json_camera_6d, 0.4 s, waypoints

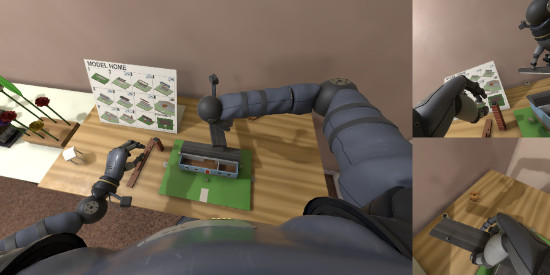R 41 -75 658, -35 6 94, 94 7 34, 37, tips 15 12 124, 16 82 126, 6 45 63, -10 42 56, -22 42 51. L -244 52 583, 34 -22 91, 9 97 20, 15, tips 15 -32 125, 24 -62 126, 6 -62 126, -10 -40 66, -21 -39 59. Base. Camera 1479, 0 -51 -86
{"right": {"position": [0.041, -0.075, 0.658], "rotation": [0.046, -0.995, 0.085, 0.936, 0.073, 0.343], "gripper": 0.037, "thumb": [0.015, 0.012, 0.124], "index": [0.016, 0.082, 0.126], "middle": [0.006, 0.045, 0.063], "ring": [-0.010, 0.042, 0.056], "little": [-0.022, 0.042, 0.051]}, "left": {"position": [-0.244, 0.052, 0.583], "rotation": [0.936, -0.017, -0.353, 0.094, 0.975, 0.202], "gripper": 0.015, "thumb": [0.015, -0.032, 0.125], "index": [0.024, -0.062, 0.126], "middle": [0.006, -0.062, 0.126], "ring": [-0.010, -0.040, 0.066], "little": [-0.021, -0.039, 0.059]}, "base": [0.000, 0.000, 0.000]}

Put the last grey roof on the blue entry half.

{"right": {"position": [0.032, -0.033, 0.615], "rotation": [0.527, -0.850, 0.004, 0.846, 0.525, 0.096], "gripper": 0.022, "thumb": [0.016, 0.029, 0.122], "index": [0.017, 0.064, 0.123], "middle": [0.006, 0.045, 0.063], "ring": [-0.010, 0.042, 0.056], "little": [-0.022, 0.042, 0.051]}, "left": {"position": [-0.243, 0.052, 0.583], "rotation": [0.936, -0.017, -0.353, 0.094, 0.975, 0.202], "gripper": 0.015, "thumb": [0.015, -0.031, 0.124], "index": [0.024, -0.062, 0.126], "middle": [0.006, -0.063, 0.126], "ring": [-0.010, -0.040, 0.066], "little": [-0.022, -0.039, 0.059]}, "base": [0.000, 0.000, 0.000]}
